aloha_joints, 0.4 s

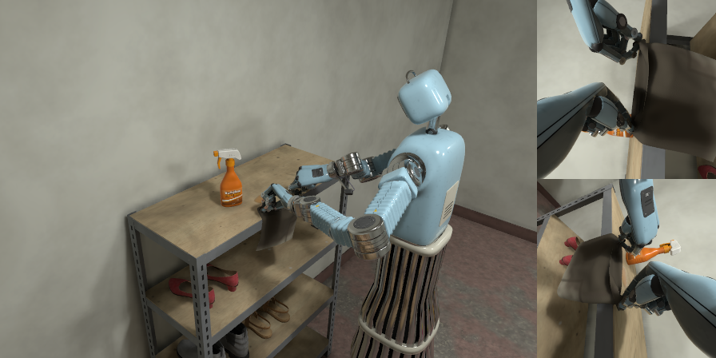R joints 56 0 -61 117 -1 -103 20, 404 191 1227, 46 -34 -82, 65 76 5, 0, tips 17 79 127, 18 93 127, 6 66 79, -10 65 57, -22 63 50. L joints -40 81 17 133 -9 -19 40, 429 361 1226, 60 45 -67, -75 61 -26, 0, tips 15 -76 127, 18 -91 126, 7 -72 69, -10 -65 57, -22 -63 50. Torso joints 613. Camera -455 1358 2027, 58 -67 -46, -75 -66 1
[-0.694, 1.412, 0.299, 2.320, -0.159, -0.335, 0.704, 0.00, 0.015, -0.076, 0.127, 0.018, -0.091, 0.126, 0.007, -0.072, 0.069, -0.010, -0.065, 0.057, -0.022, -0.063, 0.050, 0.974, 0.008, -1.064, 2.034, -0.021, -1.797, 0.346, 0.00, 0.017, 0.079, 0.127, 0.018, 0.093, 0.127, 0.006, 0.066, 0.079, -0.010, 0.065, 0.057, -0.022, 0.063, 0.050, 0.613]

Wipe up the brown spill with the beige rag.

[-0.040, 1.491, -0.278, 2.188, -0.066, -0.445, 0.671, 0.00, 0.017, -0.095, 0.120, 0.022, -0.074, 0.121, 0.007, -0.070, 0.067, -0.010, -0.065, 0.058, -0.021, -0.063, 0.050, 0.980, 0.069, -1.008, 1.935, -0.002, -1.736, 0.368, 0.00, 0.017, 0.092, 0.121, 0.020, 0.080, 0.123, 0.007, 0.065, 0.076, -0.010, 0.065, 0.057, -0.022, 0.063, 0.050, 0.613]
